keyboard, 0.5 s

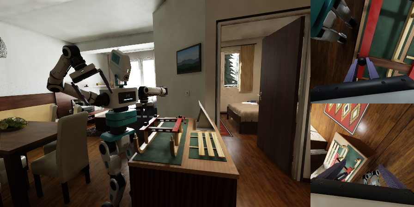R -303 58 758, 40 91 10, -89 42 -19, 128. L -92 302 1080, 0 100 0, 99 0 11, 30. Base. Camera 504, -1 14 99, 100 5 0

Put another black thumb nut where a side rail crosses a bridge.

L> e55 x10
